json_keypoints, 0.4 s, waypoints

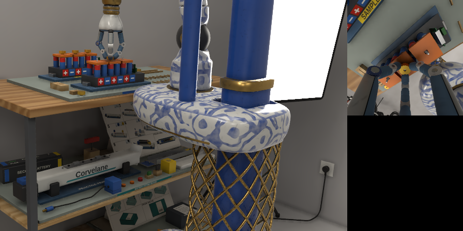R 381 86 987, 0 0 -100, -94 -35 0, 21, tips 0 -19 147, 16 9 145, -16 9 146. Base. Camera -907 1133 1186, 65 -72 -24, -73 -68 5
{"arm": {"points": [381.7, 85.0, 1107.2, 400.6, 92.8, 987.2, 362.4, 78.4, 987.2], "thumb": [0.0, -18.6, 146.7], "index": [15.6, 9.5, 145.4], "middle": [-15.7, 9.3, 145.9]}, "base": [0.0, 0.0, 0.000]}

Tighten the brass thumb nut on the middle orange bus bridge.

{"arm": {"points": [381.8, 86.3, 1108.0, 395.7, 100.8, 988.0, 367.0, 72.6, 988.0], "thumb": [0.0, -19.7, 146.8], "index": [16.7, 9.7, 145.6], "middle": [-16.7, 9.4, 145.9]}, "base": [0.0, 0.1, 0.000]}
